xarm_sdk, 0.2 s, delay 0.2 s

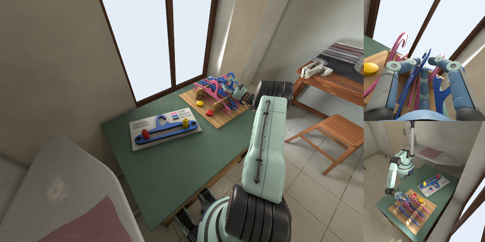R 477 -531 166, 99 9 9, 9 -100 1, 19, tips 0 -18 147, 15 9 147, -15 8 146. Base. Camera 40 163 668, 52 -40 -75, -61 -80 0
arm.set_servo_cartesian([477.1, -530.7, 166.5, 5.9, -85.0, 179.0])
arm.set_gripper_position(115)
arm.move_thumb(0.0, -17.5, 146.6)
arm.move_index(15.4, 8.8, 146.9)
arm.move_middle(-15.5, 8.5, 146.2)
base.move(0.0, 0.0, 0.0)

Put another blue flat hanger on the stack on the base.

arm.set_servo_cartesian([476.9, -530.7, 166.5, 6.1, -84.9, 178.8])
arm.set_gripper_position(49)
arm.move_thumb(0.0, -11.5, 146.7)
arm.move_index(10.4, 5.8, 146.9)
arm.move_middle(-11.4, 6.6, 147.2)
base.move(0.0, 0.1, 0.0)
